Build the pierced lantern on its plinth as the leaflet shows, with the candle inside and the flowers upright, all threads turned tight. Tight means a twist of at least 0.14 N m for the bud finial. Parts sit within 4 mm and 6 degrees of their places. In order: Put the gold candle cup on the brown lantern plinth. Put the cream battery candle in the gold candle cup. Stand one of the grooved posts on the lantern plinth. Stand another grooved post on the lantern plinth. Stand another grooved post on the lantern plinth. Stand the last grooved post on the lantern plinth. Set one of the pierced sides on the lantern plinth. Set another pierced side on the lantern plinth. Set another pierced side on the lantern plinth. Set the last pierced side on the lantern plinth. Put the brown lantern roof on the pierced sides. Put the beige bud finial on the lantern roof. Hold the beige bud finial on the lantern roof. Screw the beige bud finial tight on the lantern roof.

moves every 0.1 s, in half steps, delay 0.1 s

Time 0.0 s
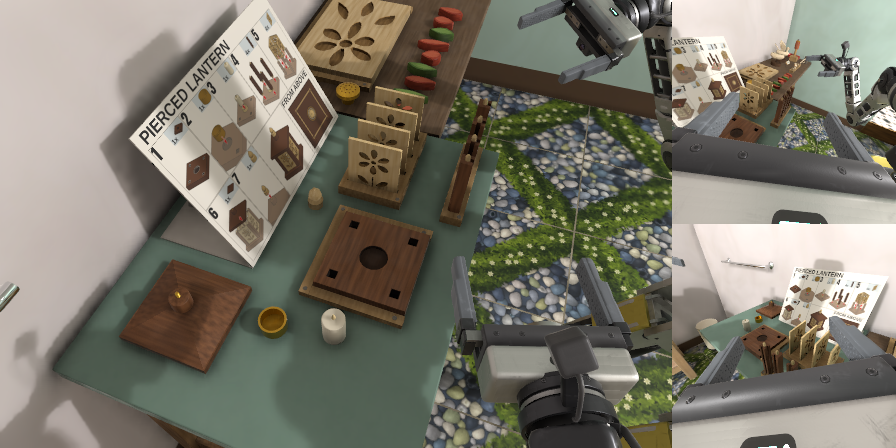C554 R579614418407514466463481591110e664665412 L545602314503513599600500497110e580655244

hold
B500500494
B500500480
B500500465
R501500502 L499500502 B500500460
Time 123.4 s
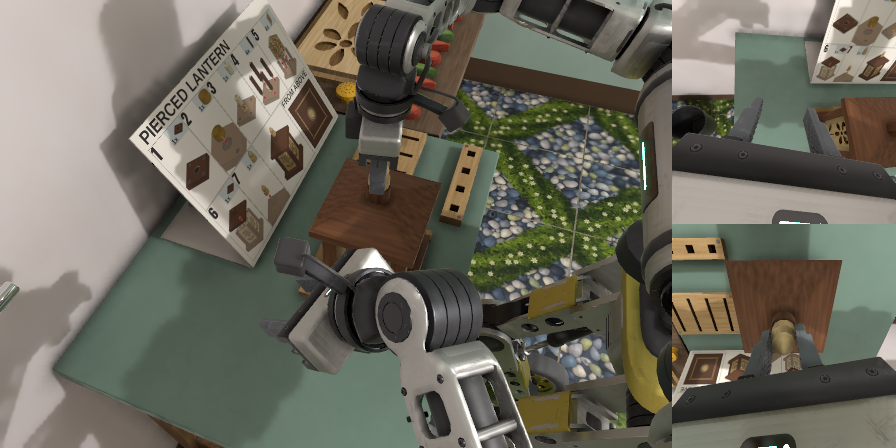C554 R514629364499600500475500403029e552588424 L485620313443571541558500582054e540599224

R500500500498606499500
R500500500498608501500
R500500500499608502500e504486501
R501500498500608500500
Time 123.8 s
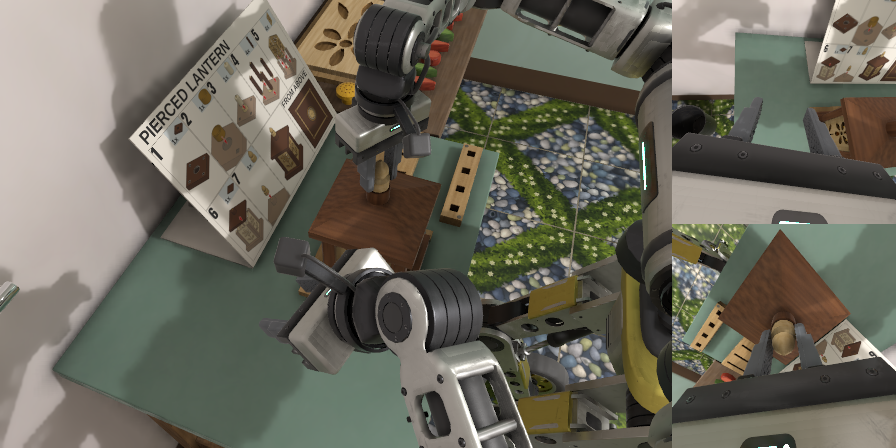C554 R514629364500600500412500452029e552586425 L485620313443571541558500582054e540599224

R501500498498608499500
R498500499499606502500
R500500500499606502500
R500500500500608500500
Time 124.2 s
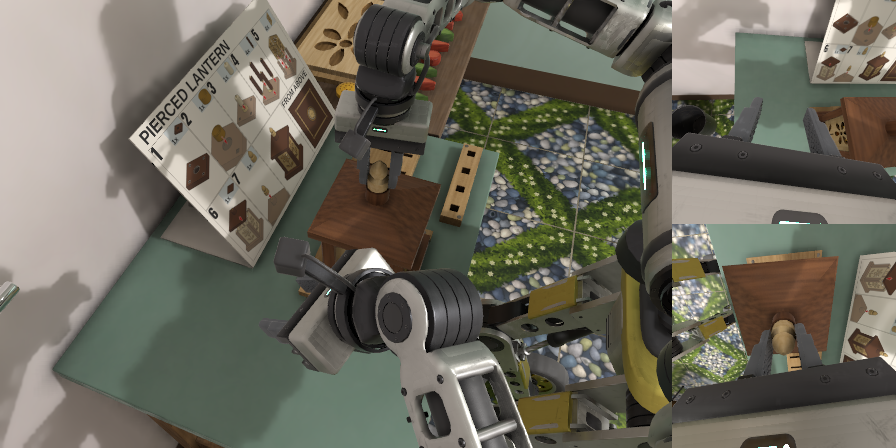C554 R514629364500600500405500532029e553583424 L485620313443571541558500582054e540599224

R500500500500608500500e506480500
R498500499499608502500
R498500499499608502500
R500500500498606499500
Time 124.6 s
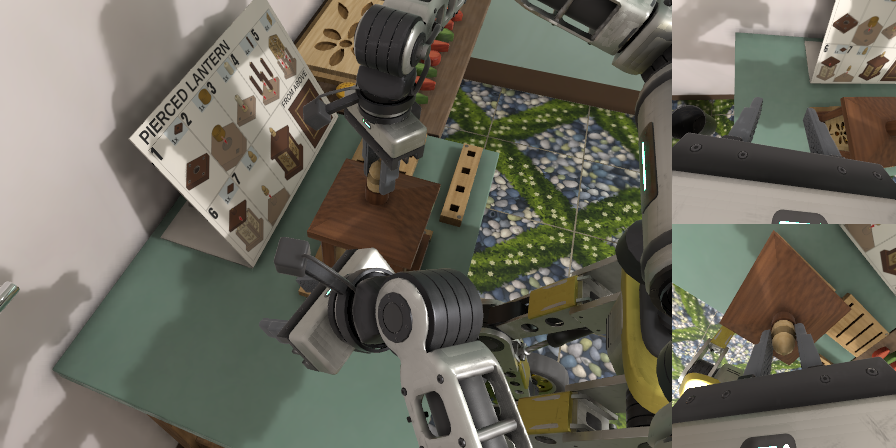C554 R514629364500600500459500591029e554580424 L485620313443571541558500582054e540599224

R500500500498606499500
R498500499500608500500
R498500499500608500500
R500500500499608502500
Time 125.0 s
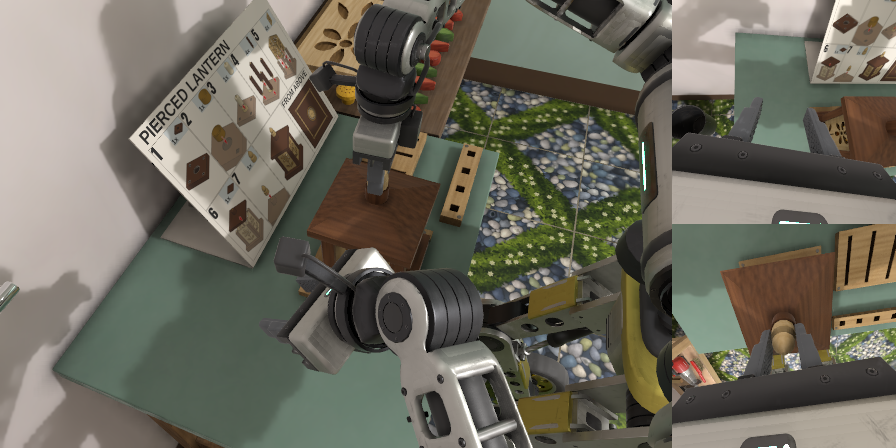C554 R514629364500600500539500592029e555576424 L485620313442571541558500582054e540599224

R500500500498606501500
R500500500498606499500e507476496
R498500499498608499500
R500500500500608500500
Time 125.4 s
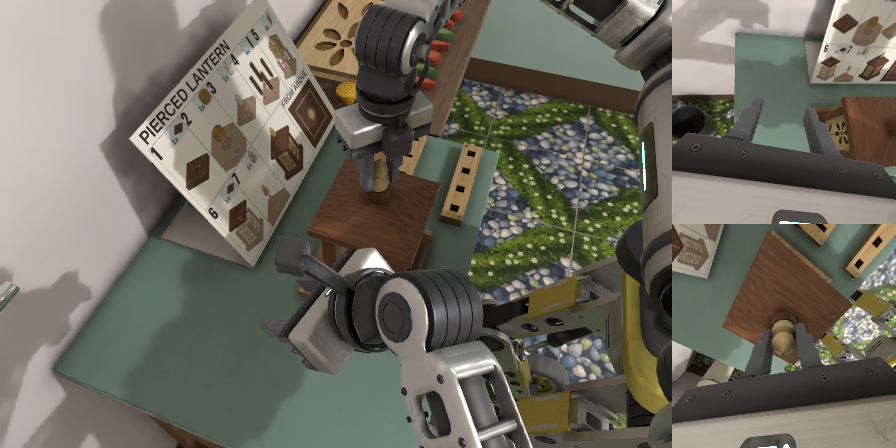C554 R514629364500600500594500534029e556572423 L485620313443571541558500582054e540599224

R500500500500582500500
R500500500500538500500
R500500500500510500500
hold
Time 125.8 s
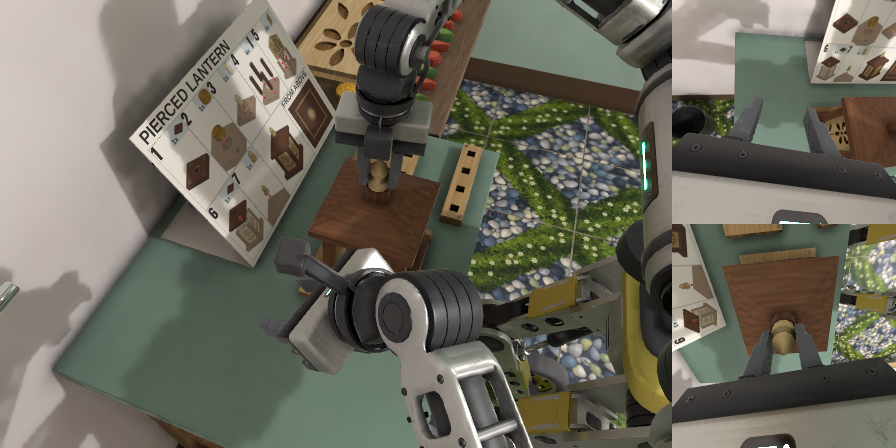C554 R514629364500600500597500477029e557569422 L485620313443571541558500582054e540599224

hold
R500500500500500500513
hold
hold
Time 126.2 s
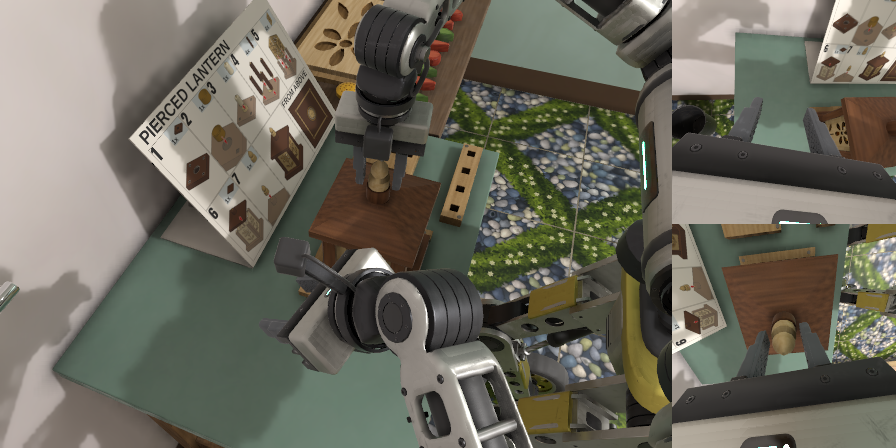C554 R514629364500600500597500476042e557569422 L485620313443571541558500582054e540599224

hold
R500500500500476500500
R500500500500432500500
R499500502500402500500
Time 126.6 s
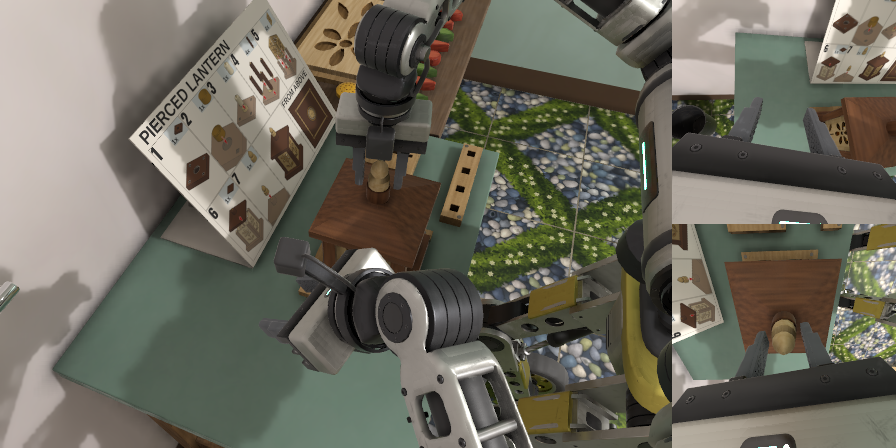C554 R514629364500600500600500491042e557569422 L485620313443571541558500582054e540599224

R499500502500394500500
R500500500500394500500
R500500500502392501500
R500500500502392501500
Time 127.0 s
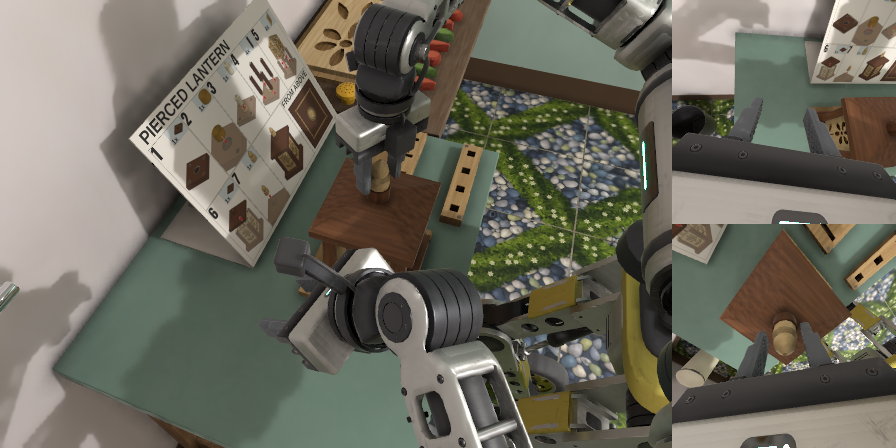C554 R514629364500600499575500566042e556574424 L485620313443571541558500582054e540599224

R501500498500392500500
R500502500500394500500
R500500500500394500500
R500500500500392500500
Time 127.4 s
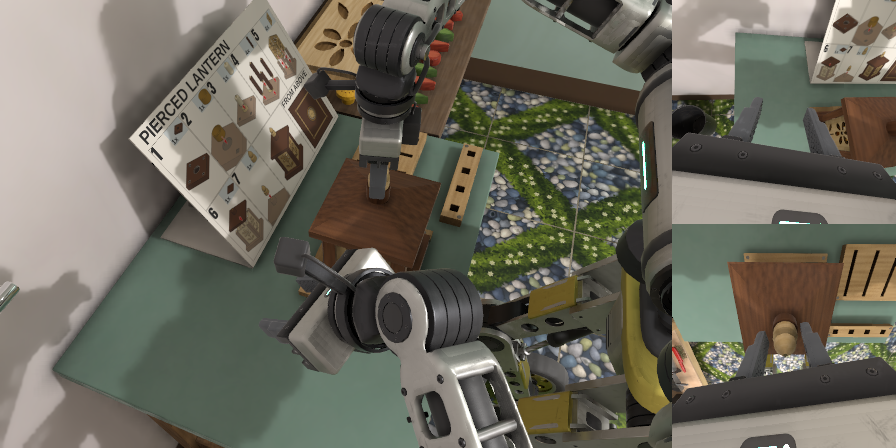C554 R514629364500600500503500600042e555578424 L485620313443571541558500582054e540599224

R500500500500392500500
R500500500502394501500
R500500500499394502500
R500500500500392500500e499508502
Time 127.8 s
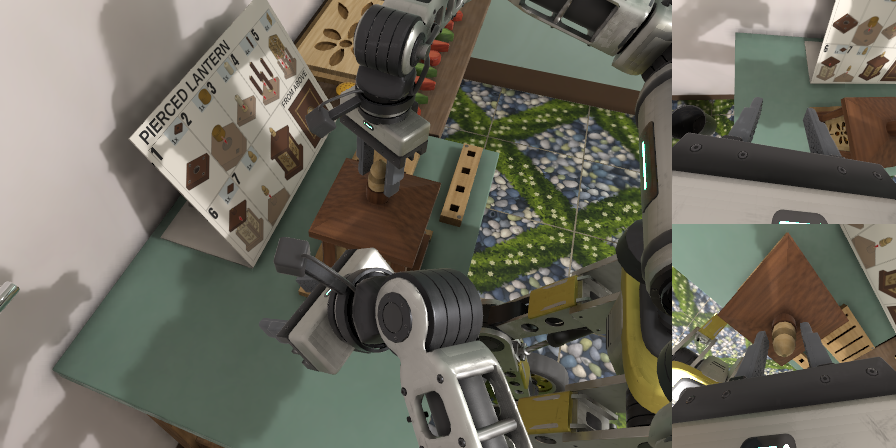C554 R514629364500600500429500570042e553582424 L485620313443571541558500582054e540599224

R500500500502392501500
R501500498502394501500
R500500500500394500500
R499500502500392500500
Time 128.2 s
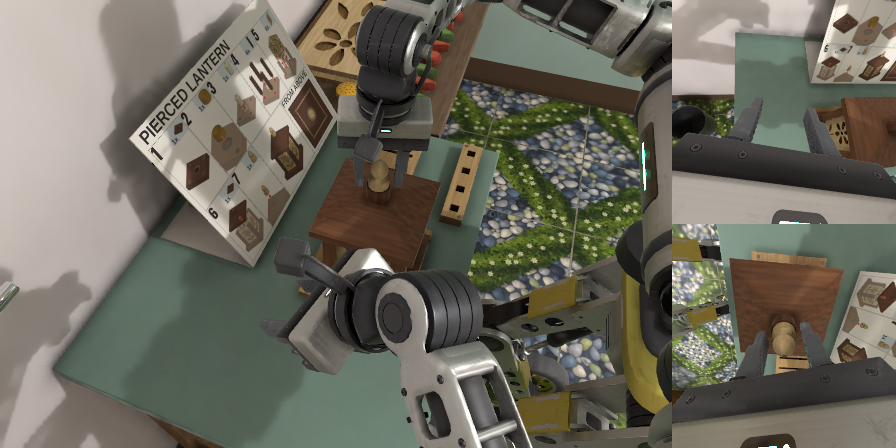C554 R514629364499600500400499496042e553584425 L485620313443571541558500582054e540599224

R500500500500392500500
R501500498502394501500
R500502500502394501500
R500500500500392500500
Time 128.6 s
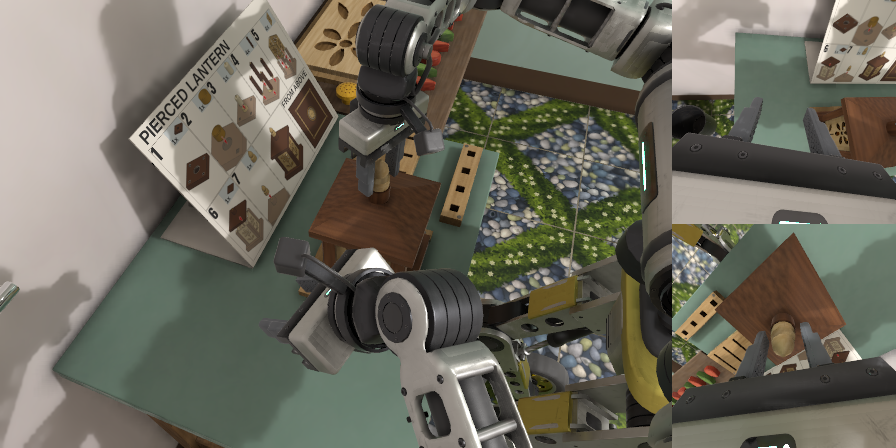C554 R514629364499600500435499424042e552587425 L485620313443571541558500582054e540599224

R500500500500392500500
R500500500502394501500
R500500500502394501500
R500500500502392501500
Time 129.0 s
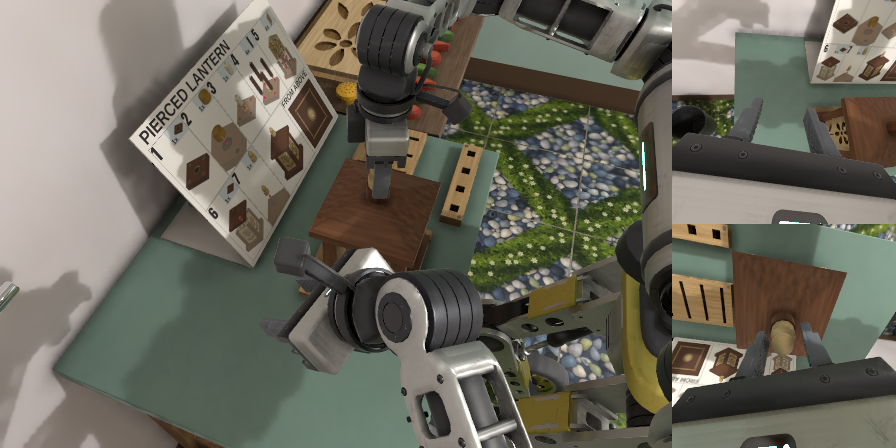C554 R514629364499600500512500401042e552589425 L485620313443571541558500582054e540599224

R500500500502392501500
R500500500500418500500
R500500500500462500500
hold
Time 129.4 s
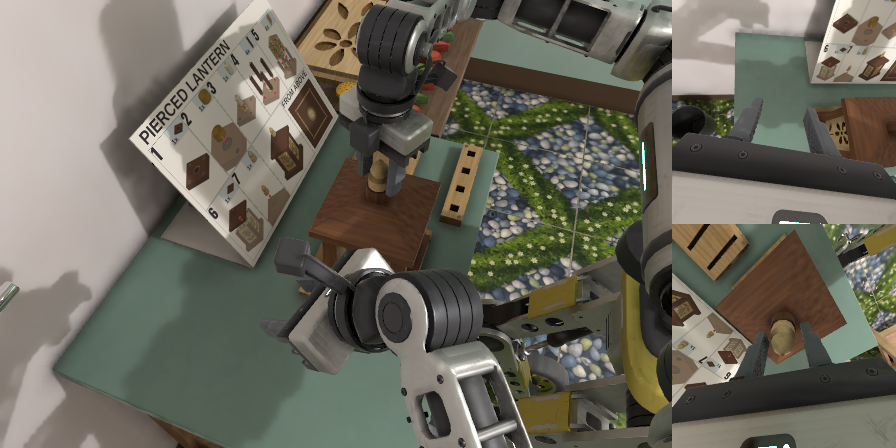C554 R514629364499600499571500430042e552591424 L485620313443571541558500582054e540599224

hold
R500500500500500500460
R500500500500500500460
R500500500500500500460
